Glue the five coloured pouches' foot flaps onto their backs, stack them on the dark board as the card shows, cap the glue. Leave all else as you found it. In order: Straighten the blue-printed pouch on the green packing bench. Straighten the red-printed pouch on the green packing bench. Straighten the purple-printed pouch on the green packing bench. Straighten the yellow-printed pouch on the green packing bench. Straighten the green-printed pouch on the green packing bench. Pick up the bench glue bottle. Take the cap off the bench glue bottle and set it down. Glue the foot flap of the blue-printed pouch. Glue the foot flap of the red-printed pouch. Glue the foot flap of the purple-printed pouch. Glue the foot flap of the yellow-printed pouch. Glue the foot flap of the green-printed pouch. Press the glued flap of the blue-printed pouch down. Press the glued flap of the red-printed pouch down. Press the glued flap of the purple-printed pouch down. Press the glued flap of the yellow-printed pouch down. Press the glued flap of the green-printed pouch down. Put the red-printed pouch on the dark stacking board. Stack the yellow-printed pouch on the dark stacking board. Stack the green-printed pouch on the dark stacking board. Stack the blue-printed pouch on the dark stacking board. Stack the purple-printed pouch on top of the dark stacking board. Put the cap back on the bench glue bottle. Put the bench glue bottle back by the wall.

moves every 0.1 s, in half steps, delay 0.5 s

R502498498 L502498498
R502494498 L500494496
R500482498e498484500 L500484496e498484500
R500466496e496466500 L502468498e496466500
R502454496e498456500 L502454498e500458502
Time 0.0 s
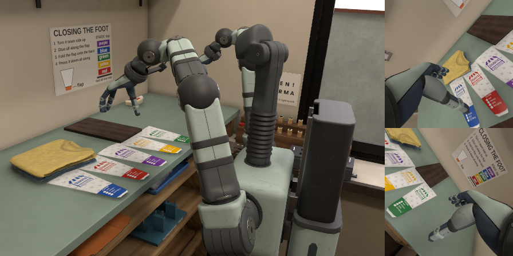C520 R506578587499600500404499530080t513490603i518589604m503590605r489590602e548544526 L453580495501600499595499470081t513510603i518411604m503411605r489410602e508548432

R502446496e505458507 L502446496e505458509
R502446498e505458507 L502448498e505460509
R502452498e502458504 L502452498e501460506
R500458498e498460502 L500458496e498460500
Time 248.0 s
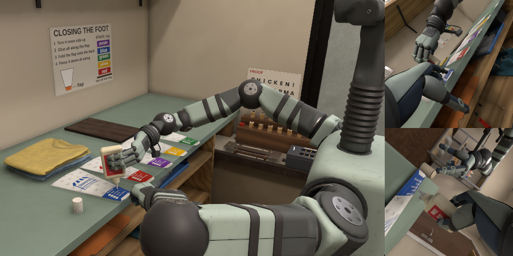C520 R453605465410530469532498405023t512518605i518554606m503554606r489553602e549567513 L476630449471587541550550429061t512510603i513411604m505463563r491466555e503571346

B500460500
B500475500
hold
hold
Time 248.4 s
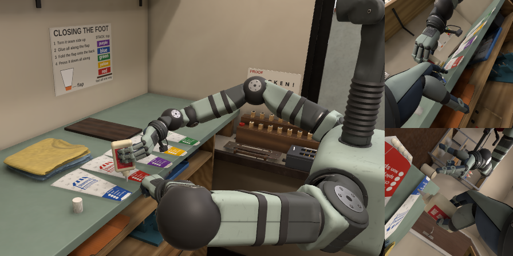C520 R459605479410530469532498405023t512518605i518554606m503554606r489553602e555567524 L482630463471587541550550429061t512510603i513411604m505463563r491466555e508571358

hold
hold
hold
hold
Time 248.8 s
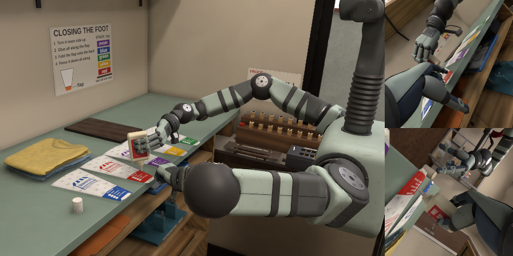C520 R465605493410530469532498405023t512518605i518554606m503554606r489553602e561567540 L488630478471587540550549429061t512510603i513411604m505463563r491466555e515571373

hold
hold
R519498488 L498498496
R532496477 L497498494
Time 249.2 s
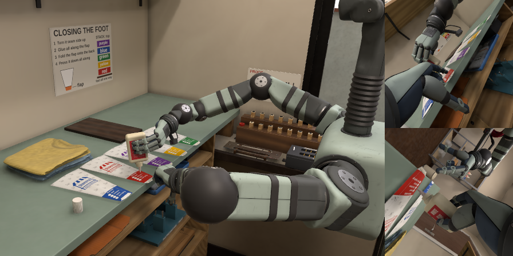C520 R465605491410530469532498405023t512518605i518554606m503554606r489553602e561567540 L488630476471587541550550429061t512510603i513411604m505463563r491466555e515571373

R526496482500502500500 L499498494
L500498496
L500500500500502500500
hold
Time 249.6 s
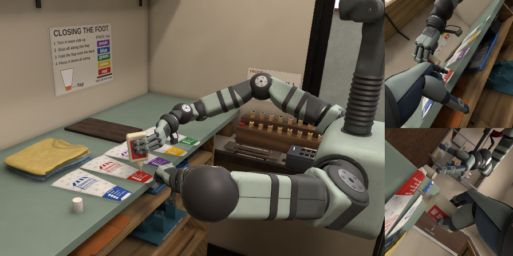C520 R465605491410530469532498405023t512518605i518554606m503554606r489553602e561567540 L488630476472587541550550429061t512510603i513411604m505463563r491466555e515571373

hold
hold
hold
R504496498
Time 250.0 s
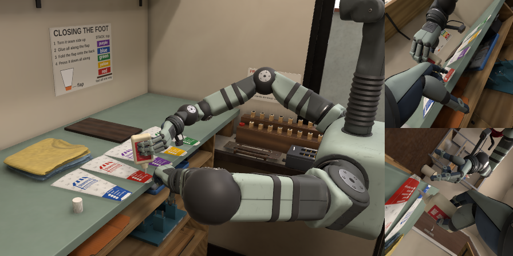C520 R469605489410530470531498405023t513518605i518554606m503554606r489553602e563562540 L487630475471587541550550429061t512510603i513411604m505463563r491466555e515571372

hold
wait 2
R508508501500500504500 L502516502
R512518503499500506500 L502536502
R508518503 L502544502500498502500
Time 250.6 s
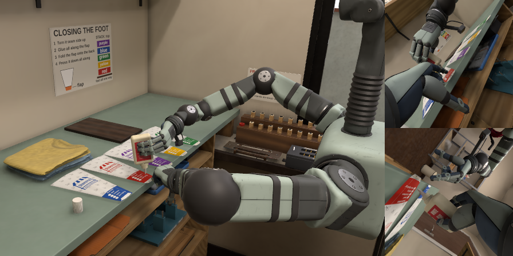C520 R469605488410530470531498405023t513518605i518554606m503554606r489553602e563562540 L487630475472587541550550429061t512510603i513411604m505463563r491466555e516571371

R504512500 L502540504
R504510498 L504524502
R504508500
R504504500
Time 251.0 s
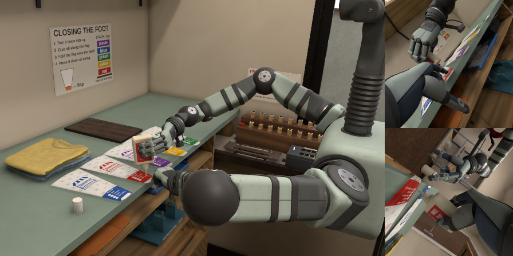C520 R470607488409529470531499405023t513518605i518554606m503554606r489553602e563562540 L487632475472587541550550429061t512510603i513411604m505463563r491466555e515572372

hold
Rt502515497m500495498r501498500
L500500500
L500500502
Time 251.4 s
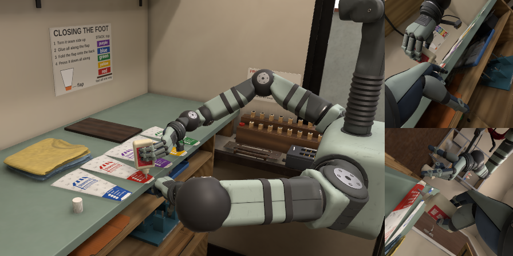C520 R470610488409528470531499405023t512518605i518554606m503554606r489553602e563564540 L487640476471587541550550429061t512510603i513411604m505463563r491466555e513577374

L491500505
L483498510
L487492509
L496484504
L500480502
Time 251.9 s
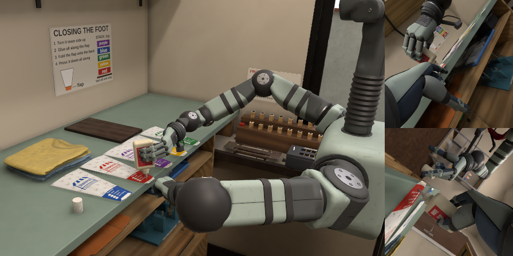C520 R470610489409528470531499405023t512518605i518554606m503553605r489553603e563564540 L487639476471586541550550429061t512510603i513411604m505463563r491466555e513577374

L500480502
L500482502
L500486502
L498488502
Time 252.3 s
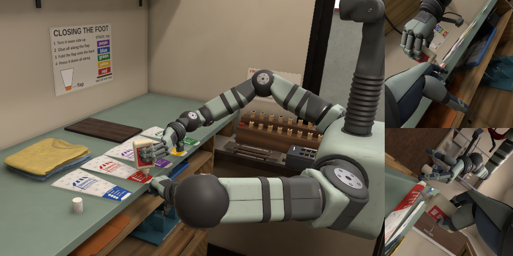C520 R470610489409528470531499405023t512518605i518554606m503553605r490553603e563564540 L484639477471587541550550429061t512510603i513411604m505463563r491466555e512576376

L496492504
L494494503
L496496504
L496500504
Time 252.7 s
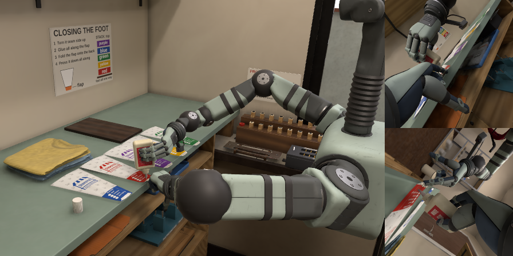C520 R470610489409528470531499405023t512518605i518554606m503553605r490553603e563564540 L483636477471587541550550429061t512510603i513411604m505463563r491466555e513574376

L498504504
L500508502
R504500500 L502510500
R504492500 L502508500i500499500
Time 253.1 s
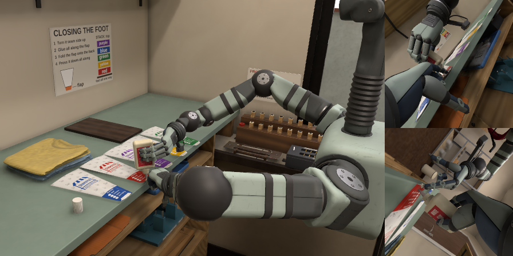C520 R470610489409528470531499405023t512518605i518554606m503553605r490553603e563564540 L482634478471587541550550429061t512510603i513411604m505463563r491466555e513573376

R500484502
R481484512
R466492519 Li500503501
R474506516
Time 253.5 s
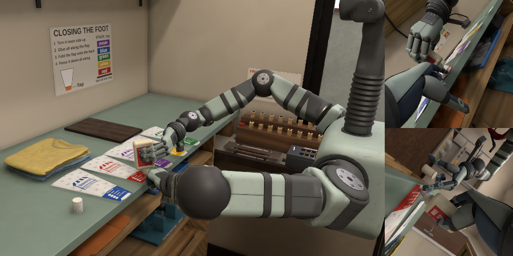C520 R470610489409528470531499405023t512518605i518554606m503553605r490553603e563564540 L481635479471586541550550429061t512510603i513411604m505463563r491466555e512573377

R491514505 L502498500i500503501
R502510500 L502494500i500503501
L502490502
R504502500500500500500 L495490506
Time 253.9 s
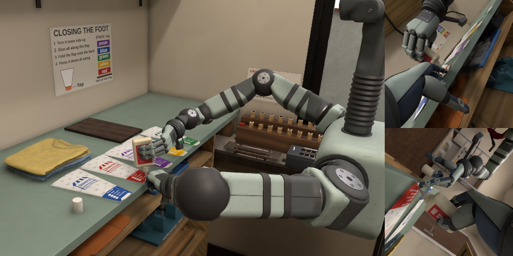C520 R468608489409528470531499405023t514518605i518554606m503553605r490553603e562564540 L481636478470586541550551429062t512510603i513409603m505463563r491466555e512574377

L489496507
L491506505i500496499
L498514502
L500512500i499495498
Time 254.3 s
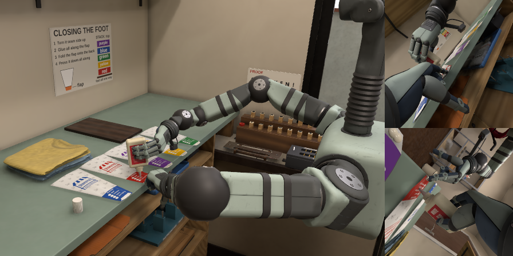C520 R464610491409528469531499405023t513518605i518554606m503553605r490553603e560569539 L481635479470586541550550429061t512510603i513412604m505463563r491466555e512574377

L500506500
L502492500i500498499e500502498
L504480502
L517478510
